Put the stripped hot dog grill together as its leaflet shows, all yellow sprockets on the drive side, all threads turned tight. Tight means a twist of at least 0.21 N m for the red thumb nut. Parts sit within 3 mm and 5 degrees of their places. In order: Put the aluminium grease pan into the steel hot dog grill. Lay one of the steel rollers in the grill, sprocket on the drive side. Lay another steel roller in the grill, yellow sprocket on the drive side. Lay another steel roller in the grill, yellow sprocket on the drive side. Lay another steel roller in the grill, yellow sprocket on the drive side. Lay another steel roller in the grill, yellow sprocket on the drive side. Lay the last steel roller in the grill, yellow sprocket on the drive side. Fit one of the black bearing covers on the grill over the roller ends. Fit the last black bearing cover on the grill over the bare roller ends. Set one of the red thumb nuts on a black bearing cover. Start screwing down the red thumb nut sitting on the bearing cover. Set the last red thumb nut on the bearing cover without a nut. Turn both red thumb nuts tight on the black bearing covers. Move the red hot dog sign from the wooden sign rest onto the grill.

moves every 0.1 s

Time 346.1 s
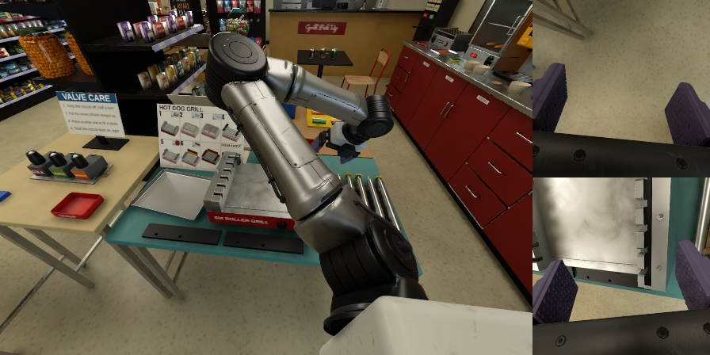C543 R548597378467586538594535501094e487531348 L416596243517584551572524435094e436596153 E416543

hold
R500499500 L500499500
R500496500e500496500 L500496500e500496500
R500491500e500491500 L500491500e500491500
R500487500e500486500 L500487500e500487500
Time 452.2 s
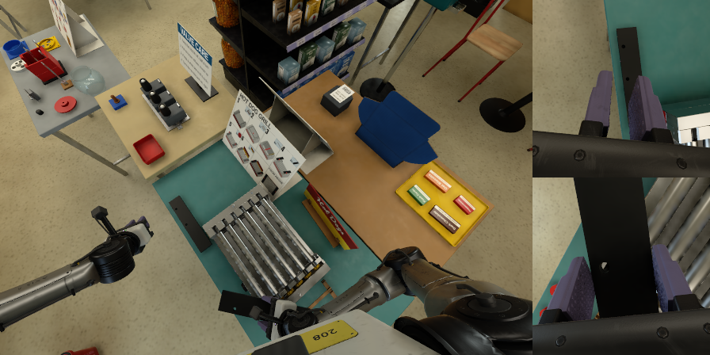C569 R503684211446584508514500599055e601652243 L404663273476578557592500539020e364581202 E483569

R521499510500480500500
R521499511500480500500
R522499510500480500500e511476546
R522499509500481501500e503472553
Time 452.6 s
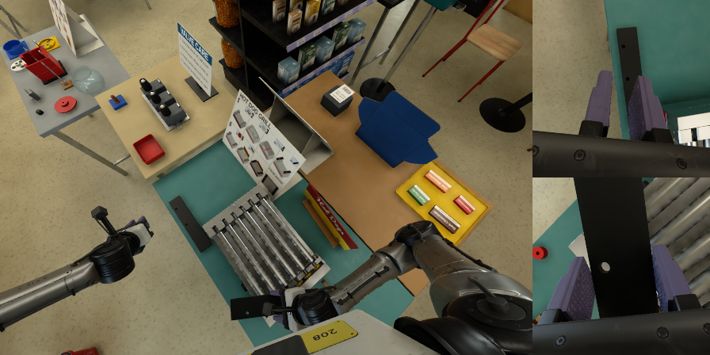C569 R511684215446584494488500599055e607643260 L404663273476578557592500539020e364581202 E483569

R522499511500481500500e498469554
R522499511500481499500e500468546
R522499510500480500500e498467542
R523500510499480500500e495466541
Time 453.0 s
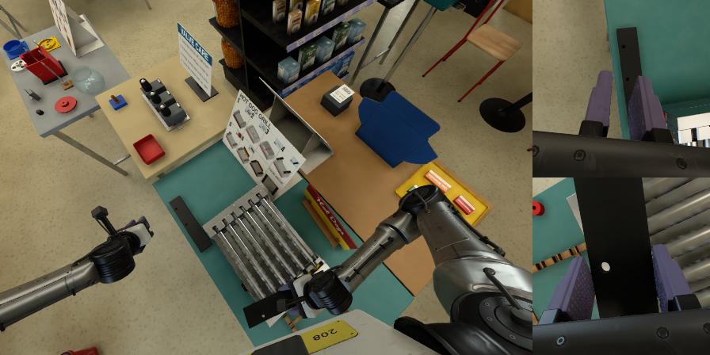C569 R520684219450584479461500592055e607630280 L404663273476578557592500539020e364581202 E483569

R522502511500481500500e494469535
R517512508500485500500
R512521505500490499500e490490514
R505516502500495499500e490496508
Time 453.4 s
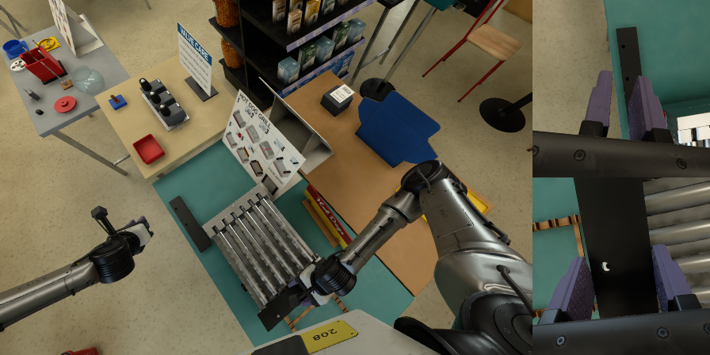C569 R529688223457584466438500579055e604621291 L404663273476578557592500539020e364581202 E483569

R501505501e495498504
hold
R501500500
hold
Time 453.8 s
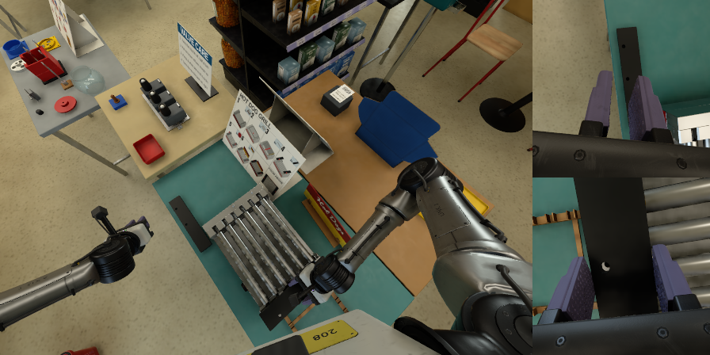C569 R529690223458584466437500578055e603621292 L404663273476578557592500539020e364581202 E483569

hold
R500502500
R500505500500500501500
R500506500
R500506500
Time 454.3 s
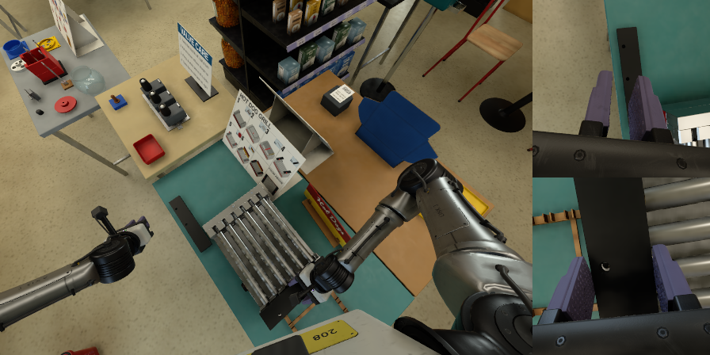C569 R529692223457584466437500578055e603621291 L404663273476578557592500539020e364581202 E483569

R500508500
R500510500
R500510500
R500509500
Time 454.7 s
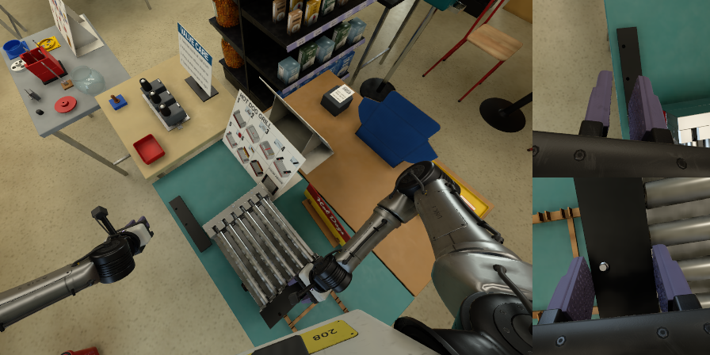C569 R529696223457584466437499578055e602623290 L404663273476578557592500539020e364581202 E483569

R500505500
R500502500
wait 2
R500501500500500500513
hold
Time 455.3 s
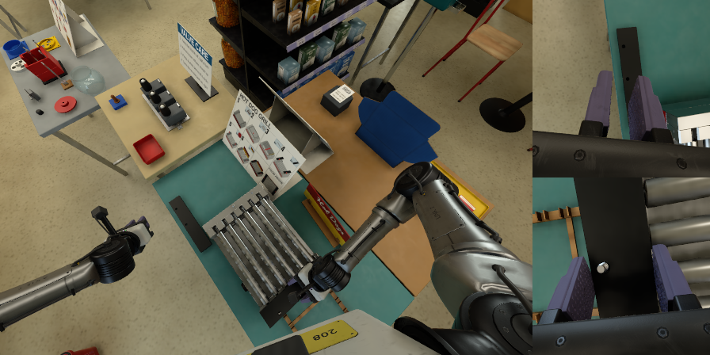C569 R529697223457584466437500578055e601623290 L404663273476578557592500539020e364581202 E483569

hold
hold
hold
hold
